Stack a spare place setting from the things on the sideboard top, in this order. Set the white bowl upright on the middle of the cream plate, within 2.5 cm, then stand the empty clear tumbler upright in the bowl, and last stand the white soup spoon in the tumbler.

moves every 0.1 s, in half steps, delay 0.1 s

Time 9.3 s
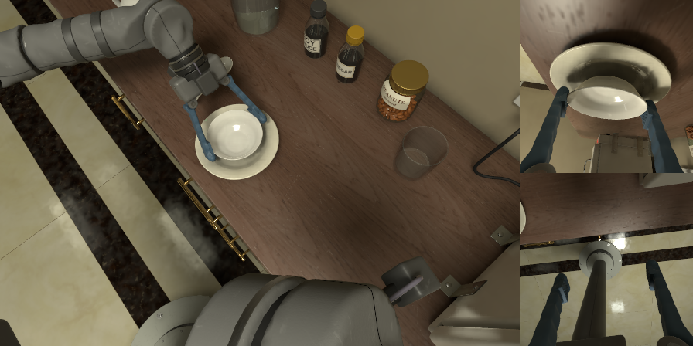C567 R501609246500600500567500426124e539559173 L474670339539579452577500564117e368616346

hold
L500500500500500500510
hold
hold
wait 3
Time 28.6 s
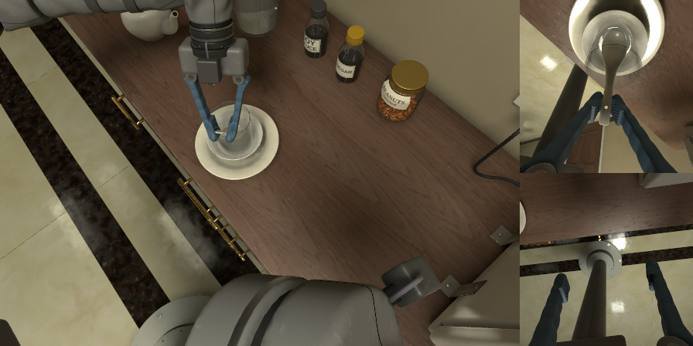C567 R501609246500600500567500426124e539559173 L471647328495589454599500488015e391586347

L500500500
hold
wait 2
L501492504
L501478509
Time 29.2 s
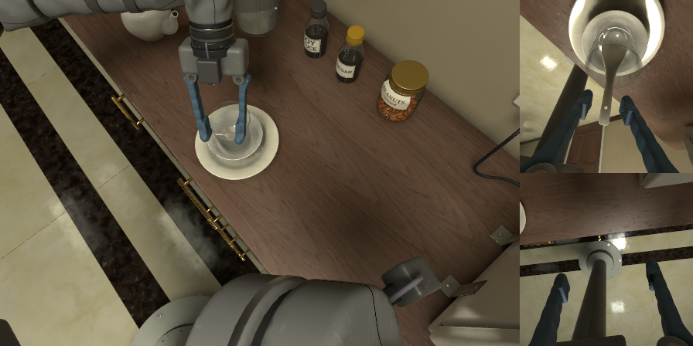C567 R501609246500600500567500426124e539559173 L471647328495588454599500488045e391586347

L502456516
L504430522
L503404528
L504384529
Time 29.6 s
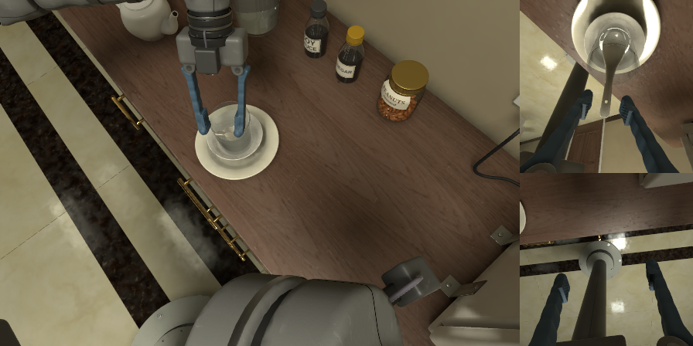C567 R501609246500600500567500426124e539559173 L471640330495588454599500488045e392581347

L503374528
L503374525
L503384520
L502398516
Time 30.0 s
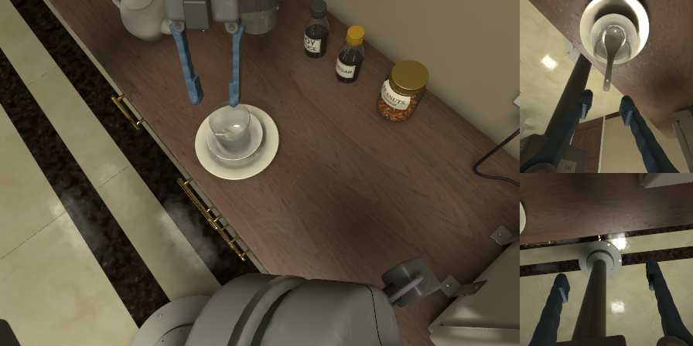C567 R501609246500600500567500426124e539559173 L471621335495588454599500488045e394570345

L502420513
L501440509
L500460507
hold
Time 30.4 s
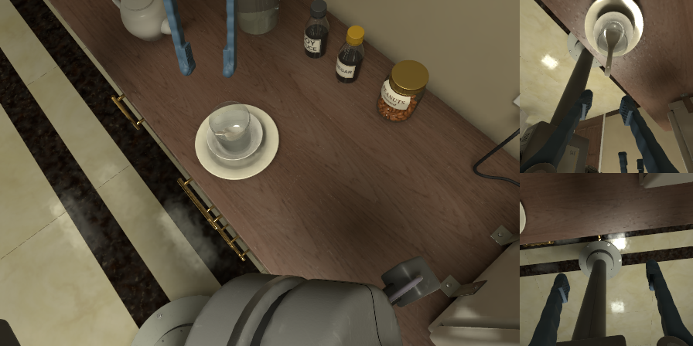C567 R501609246500600500567500426124e539559173 L472609337495588454599500488045e396564342

hold
hold
hold
hold
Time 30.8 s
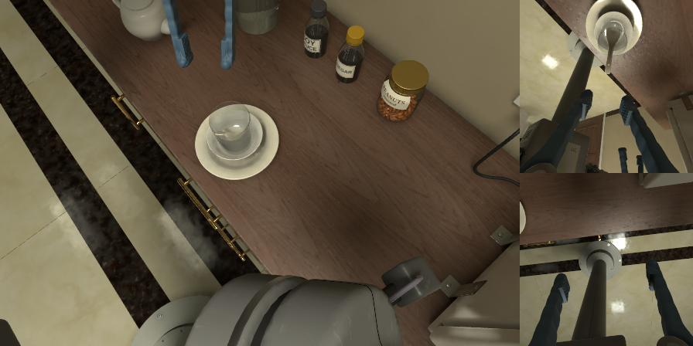C567 R501609246500600500567500426124e539559173 L472607337495588454599500488045e397563342

hold
hold
hold
hold
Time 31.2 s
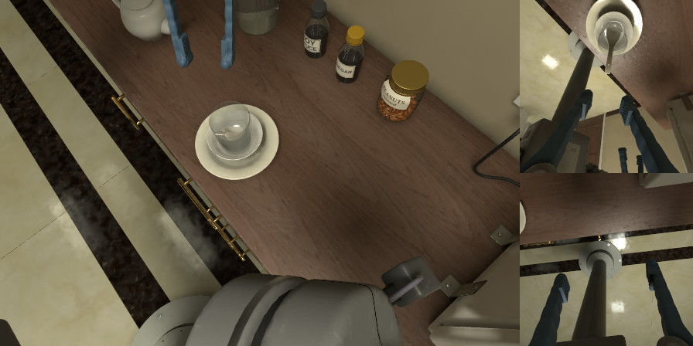C567 R501609246500600500567500426124e539559173 L472607337495588454599500488045e397563342

hold
hold
